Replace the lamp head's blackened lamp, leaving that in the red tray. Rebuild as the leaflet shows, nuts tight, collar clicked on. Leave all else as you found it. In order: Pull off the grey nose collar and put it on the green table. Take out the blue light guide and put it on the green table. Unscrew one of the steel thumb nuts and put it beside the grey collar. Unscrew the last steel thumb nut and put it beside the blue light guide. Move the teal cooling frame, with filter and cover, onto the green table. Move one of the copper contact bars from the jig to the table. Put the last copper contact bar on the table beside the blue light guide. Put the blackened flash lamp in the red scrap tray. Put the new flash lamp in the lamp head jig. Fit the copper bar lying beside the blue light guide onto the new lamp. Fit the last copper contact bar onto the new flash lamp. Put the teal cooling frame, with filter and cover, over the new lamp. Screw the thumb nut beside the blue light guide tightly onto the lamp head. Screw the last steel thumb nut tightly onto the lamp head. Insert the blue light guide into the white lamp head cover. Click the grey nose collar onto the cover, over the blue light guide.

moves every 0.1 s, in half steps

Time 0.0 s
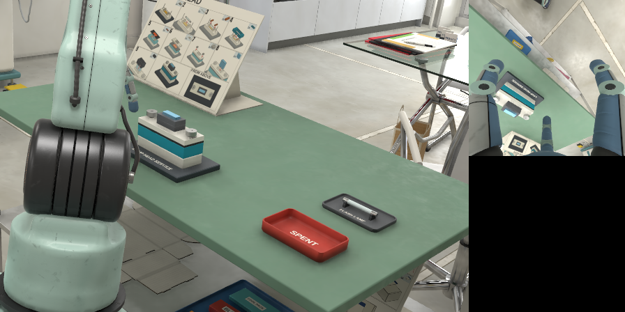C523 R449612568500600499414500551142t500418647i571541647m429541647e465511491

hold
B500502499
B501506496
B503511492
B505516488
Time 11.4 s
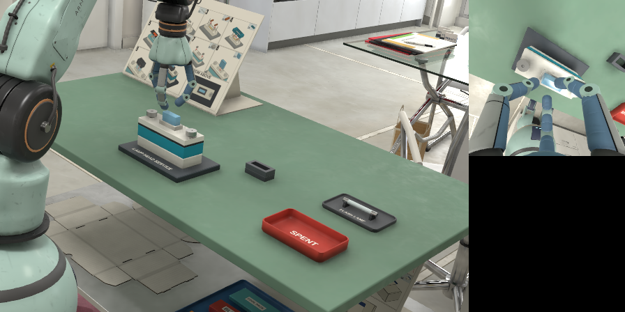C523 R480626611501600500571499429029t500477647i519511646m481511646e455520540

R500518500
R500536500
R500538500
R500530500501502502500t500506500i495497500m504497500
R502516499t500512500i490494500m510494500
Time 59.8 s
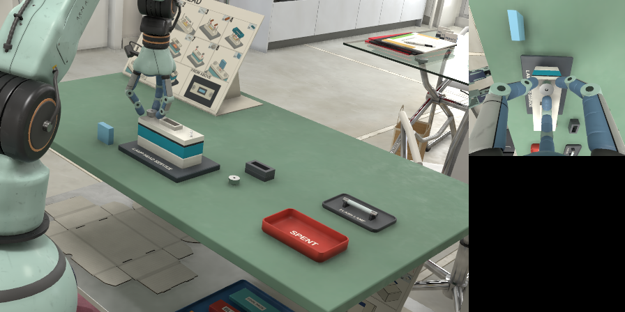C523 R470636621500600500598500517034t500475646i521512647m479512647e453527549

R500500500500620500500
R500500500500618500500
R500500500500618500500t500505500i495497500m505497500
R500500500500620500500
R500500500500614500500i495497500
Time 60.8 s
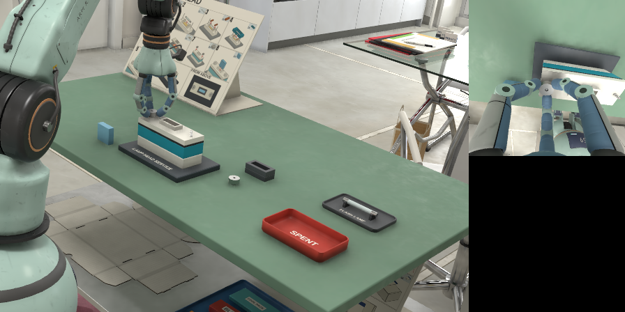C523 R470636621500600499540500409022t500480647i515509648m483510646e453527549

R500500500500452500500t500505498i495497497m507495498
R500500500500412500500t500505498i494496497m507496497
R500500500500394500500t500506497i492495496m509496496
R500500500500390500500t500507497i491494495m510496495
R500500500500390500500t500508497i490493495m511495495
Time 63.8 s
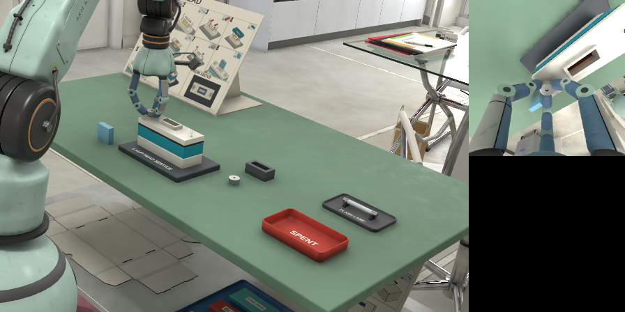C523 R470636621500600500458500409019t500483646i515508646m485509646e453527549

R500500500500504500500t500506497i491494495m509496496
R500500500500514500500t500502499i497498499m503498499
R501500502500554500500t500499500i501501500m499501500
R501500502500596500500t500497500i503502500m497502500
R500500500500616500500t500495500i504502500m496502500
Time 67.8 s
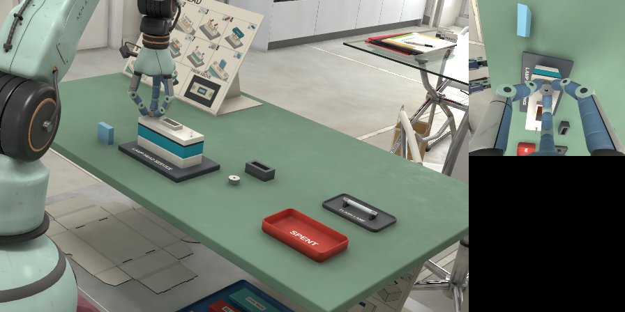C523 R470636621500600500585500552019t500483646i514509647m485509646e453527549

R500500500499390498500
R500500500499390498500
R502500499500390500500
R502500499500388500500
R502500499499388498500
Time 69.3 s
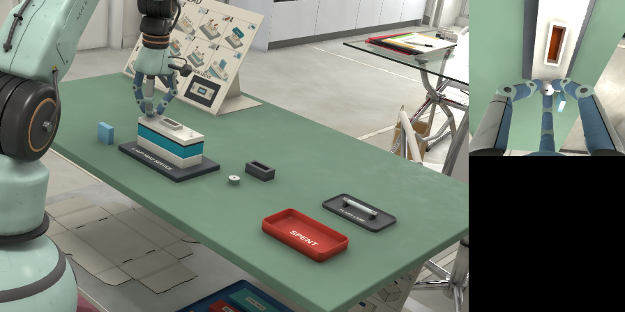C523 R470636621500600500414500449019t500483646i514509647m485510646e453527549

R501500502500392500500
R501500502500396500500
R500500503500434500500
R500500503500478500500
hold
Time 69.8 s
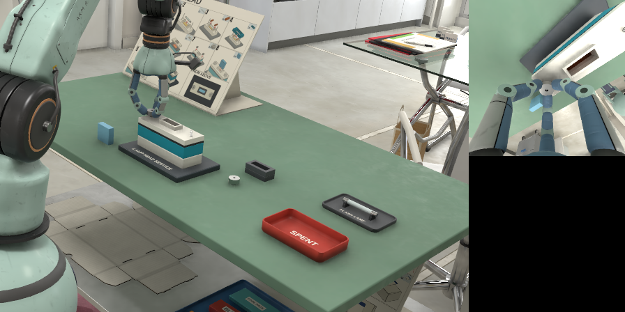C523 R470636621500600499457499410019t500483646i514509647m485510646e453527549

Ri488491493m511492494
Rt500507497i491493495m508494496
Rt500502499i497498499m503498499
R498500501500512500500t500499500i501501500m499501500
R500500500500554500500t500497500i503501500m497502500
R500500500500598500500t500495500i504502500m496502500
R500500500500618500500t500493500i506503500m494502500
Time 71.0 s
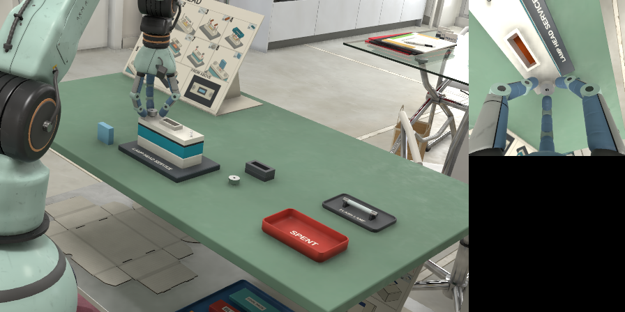C523 R470636621500600500404500526033t500475647i521512647m479513647e453527549

R500500500500618500500
R500500500501620502500
R500502500501622502500
R500500500500620500500
R500500500500620500500
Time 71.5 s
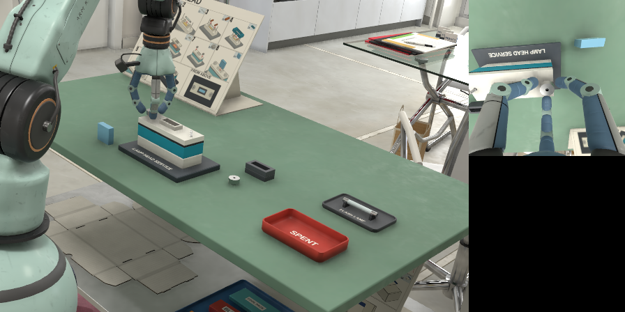C523 R470636621500600500493500600033t500475647i521512647m478512647e453527549

R500500500500620500500
R500500500500618500500
R500500500500620500500
R500500500501620502500
R500500500501622502500
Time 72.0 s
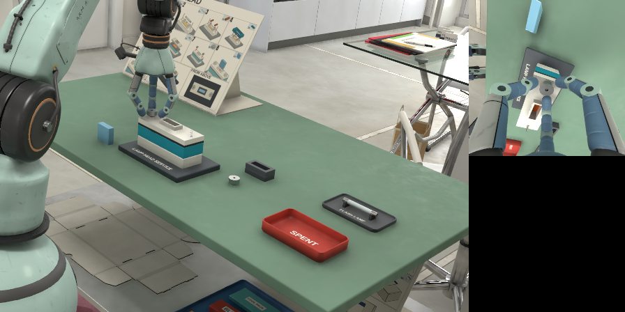C523 R470636621500600500587500549033t500475647i521512647m478512647e453527549

R500500500500618500500
R500500500500620500500t500505500i495497500m505498500
R500500500500620500500
R500500500500612500500t500505500i495497500m505497500
R500500500500570500500t500505500i495497500m505497500
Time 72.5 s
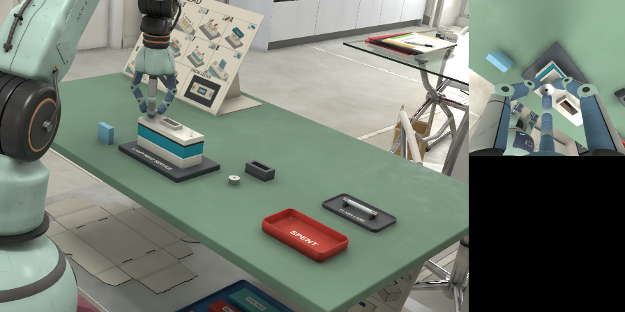C523 R470636621500600499583500445024t500480647i517510647m483510647e453527549

Rt500505500i495497500m505497500
Rt500501499i498499499m502499499
Rt500504498i494497497m506496497
R500502500500492500500t500508496i489494494m510494494
R500500500500454500500t500511495i486493492m513492492
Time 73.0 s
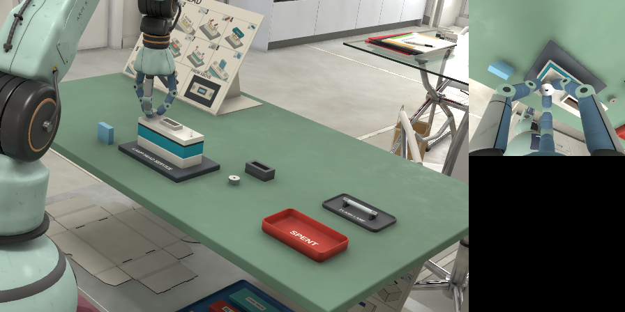C523 R470636621500600500578500438020t500482647i515509647m484509647e453527549

R500500500500414500500i487493493
R500500500500394500500i488492493m513494493
R500498500500390500500t500509496
R500498500500390500500
R500498500500388500500
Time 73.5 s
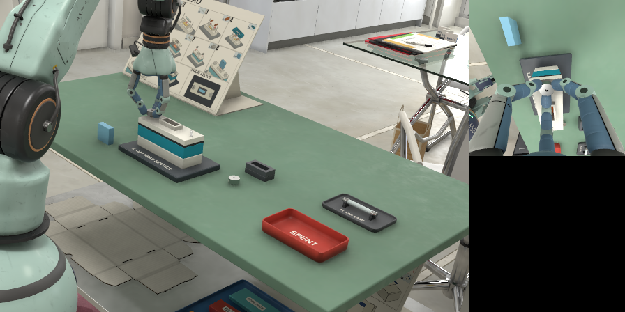C523 R470636621500600500597500525019t500482646i514509647m484508646e453527549

R500498500500390500500
R500498500500390500500
R500498500500388500500
R500500500500390500500
R500500500500392500500
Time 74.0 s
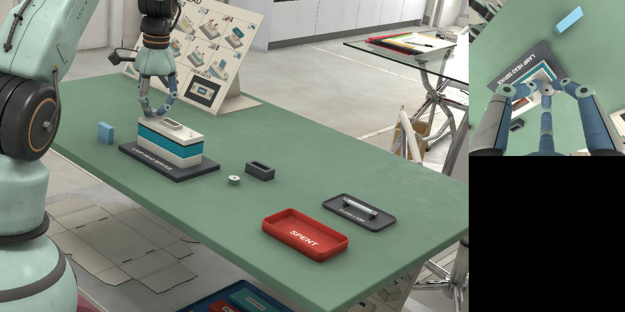C523 R470636621500600500527500596019t500482646i514509647m484508646e453527549

R500498500500392500500
R500498500499390498500i489491493m514495494
R500498500500390497500
R500500500500390500500
R500500500500392500500
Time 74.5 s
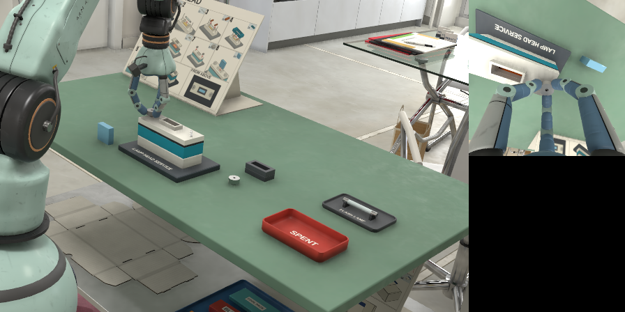C523 R470636621500600500440500580019t500482646i515508647m485509646e453527549

R500498500500388500500
R500498500500388500500
R500500500500390500500
R500500500500392500500
R500500500500390497500
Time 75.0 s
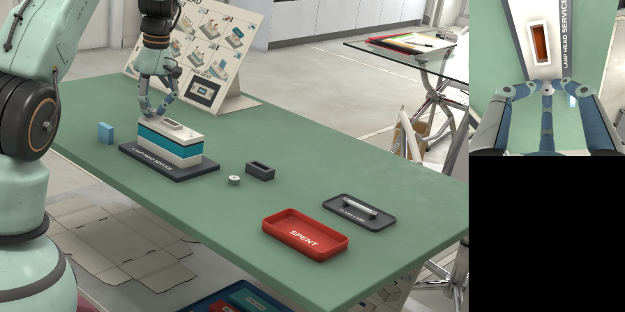C523 R470636621499600500402499478019t500482646i515508647m485509646e453527549

R500500500500390497500
R500498500500390500500
R503500500500398500500
R503500500500436500500
R500498500500478500500
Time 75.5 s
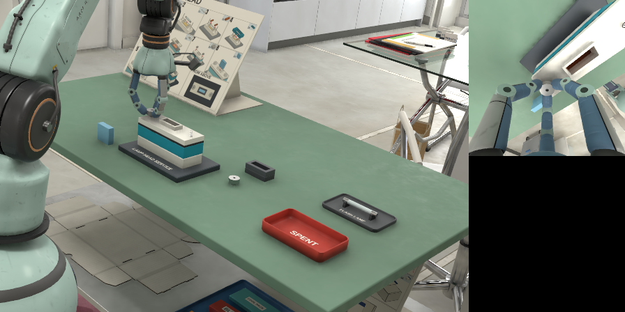C523 R470636621500600500453500412019t500483646i515508646m485509647e453527549

hold
R500500500500500500500
Rt500506498i492495496m508496496
R501500502500502500500t500502499i497498499m503499499
R501500502500512500500t500499500i501501500m499501500
R500500500500552500500t500497500i503501500m497501500
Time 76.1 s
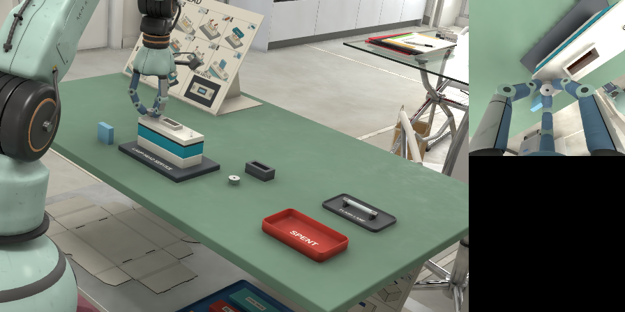C523 R470636621500600500454500411021t500482646i516509647m484510647e453527549

R500500500500596500500t500495500i504502500m496502500
R500500500500616500500t500494500i505503500m495502500
R500500500500618500500t500496500i503503500
R500500500500620500500
R500500500500622500500
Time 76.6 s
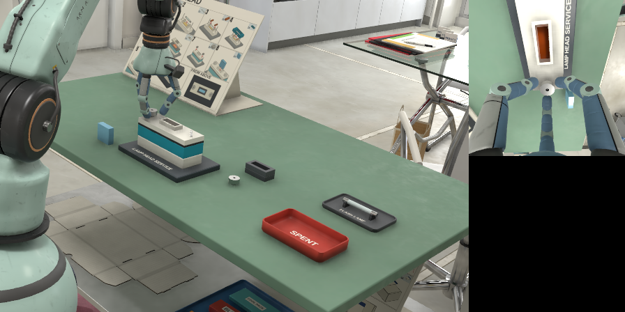C523 R470636621500600500400500494033t500476646i521512647m479512647e453527549

R500500500500618500500
R500500500501620502500
R500500500501618502500
R500500500500620500500
R500500500500620500500
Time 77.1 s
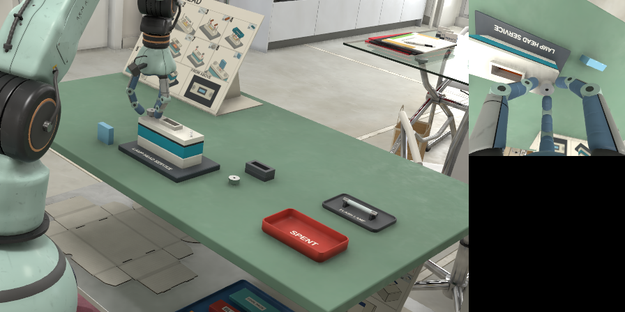C523 R470636621500600500441500581033t500476646i521512647m479513647e453527549

R500500500501620502500
R500500500501618502500
R500500500500620500500
R500500500500620500500
R500500500501620502500
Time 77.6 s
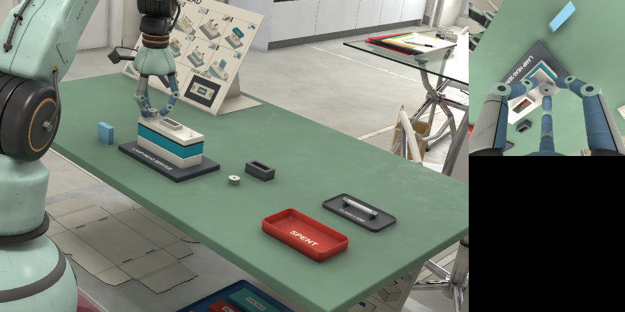C523 R470636621500600500557500582033t500476646i521512647m479513647e453527549

R502500499501620502500
R502500499500618500500
R500500500500618500500
R498500501501620502500t500505500i495497500m505497500
R500500500501620502500
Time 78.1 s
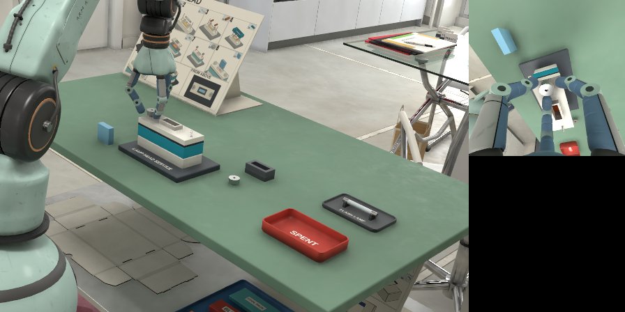C523 R470636621500600500599500483032t500476646i521512647m479512647e453527549

R500500500500610500500i495497500m505497500
R500500500500570500500t500505500i495497499m505497499
R500500500500526500500t500499500i495497500m505497500
Rt500499500i497498500m501499500
Rt500504498i495498497m505496497
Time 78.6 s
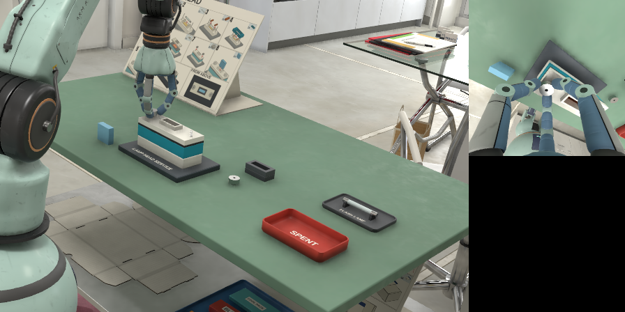C523 R471636621500600500576500435022t500480647i516508648m484510648e453527549

R498500501500492500500t500509497i490495494m510494494
R498500501500454500500t500511495i487493492m514492492
R500500500500412500500t500509496
R500500500500394500500
R500498500500390500500
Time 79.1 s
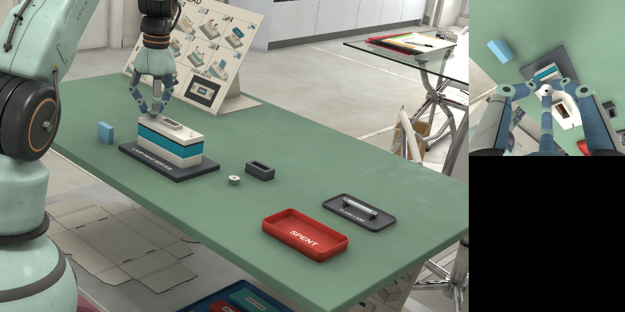C523 R470636621500600500599500484019t500482646i514508646m485509647e453527549

R499498498500390500500i488494494
R500500500500388500500
R500500500500390500500
R502498499500392500500
R502498499500390500500
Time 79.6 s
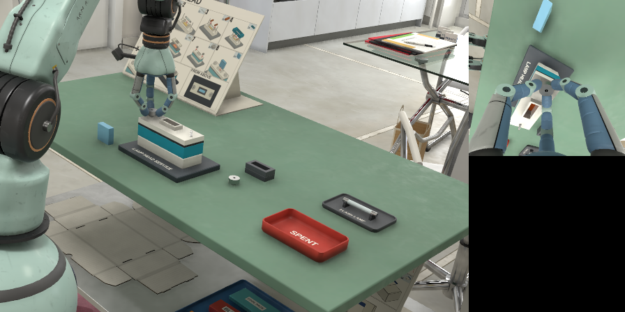C523 R470636621500600500565500576019t500482646i514508646m485509647e453527549

R502500499499388498500
R500500500500390497500
R500498500500388500500
R503498500500390500500
R503500500500390500500
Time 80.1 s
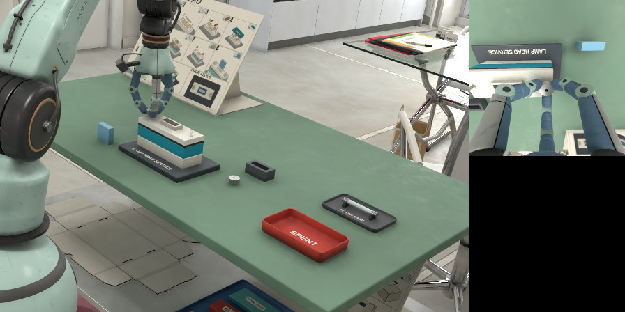C523 R470636621500600500467500594019t500482646i515508646m485509647e453527549

R501498502500390500500
R501500502500390500500
R501500502500388500500m513494493
R501498502502390499500
R501498502502392499500
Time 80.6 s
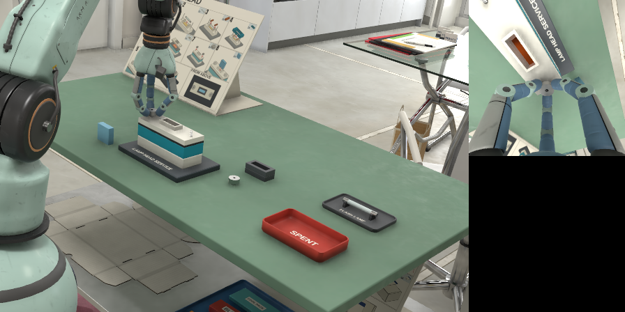C523 R470636621500600500402500519019t500482646i515508646m485509646e453527549

R501498502499390498500
R500496503499388498500
R498498501500390500500i487496494m513492493
R500496500500390500500
R500498500500396500500
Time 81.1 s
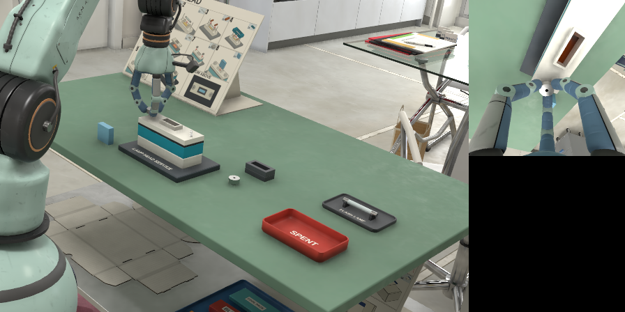C523 R470635621500600499434500425019t500483646i515508646m485510646e453527549

R500498500500438500500
R500500500500478500500
hold
hold
R500488500
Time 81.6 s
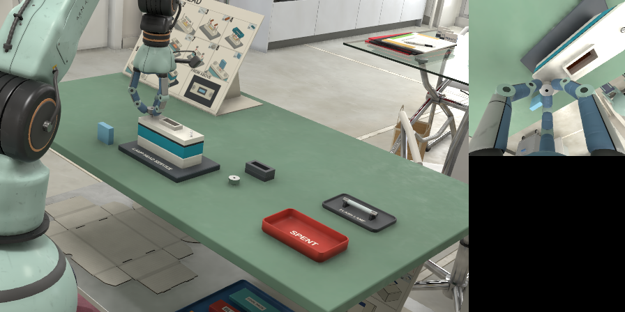C523 R470635621500600499457500410019t500483646i515508646m485510646e453527549

R498474501500504500500m512493494
R488464513500518500500
R475464529500536500500
R467484541500566500500
R459508548500592500500
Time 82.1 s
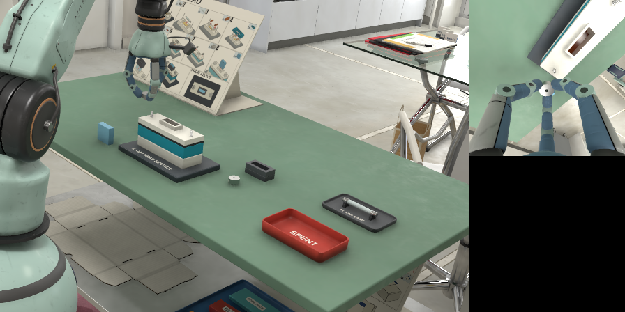C523 R466628627500600500433500426019t500483646i515508646m485510647e451527550

R461532546500602500500
R467544541501604502500
R473552533503606500500
R478560526500608500500
R481564524501606502500
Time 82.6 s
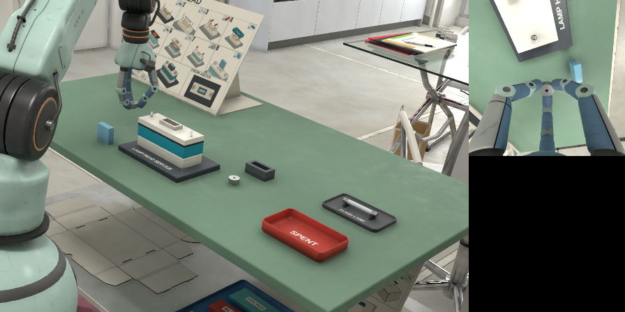C523 R457640637500600499401500514019t500483646i515508646m485510647e447538560

R481566521503604500500
R486560514502588499500i486496494
R491558511500568500500
R497544505501538502500
R500528503t500507497i490497495m510495495
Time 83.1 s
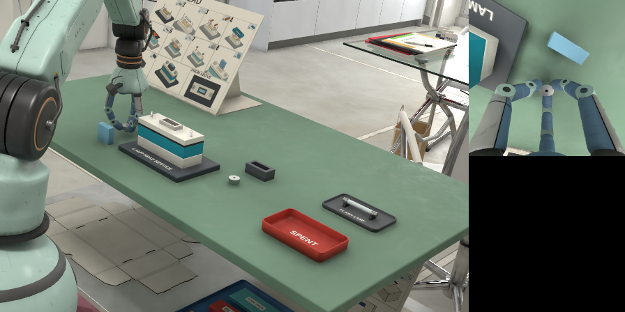C523 R454656641500600500434500575019t500483646i514509646m485509647e447548566

R500512500t500502499i497499499m504498499
R500502500t500499500i501500500m499501500
Rt500496500i503501500m498501500
Rt500495500i504502500m496502499
Rt500493500i507504499m494503499
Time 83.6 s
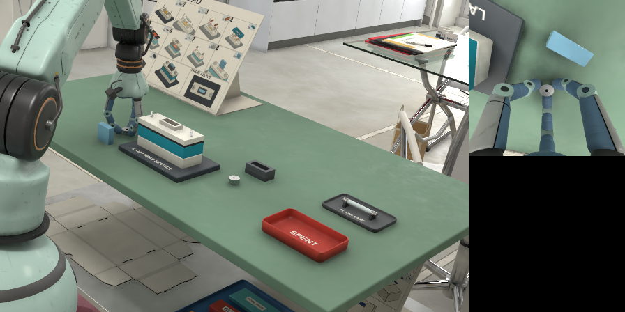C523 R454658641500600500434500575023t500480646i516509647m483511647e447549567

Rt500496501i505503500m496502500
hold
hold
hold
hold
R500466500
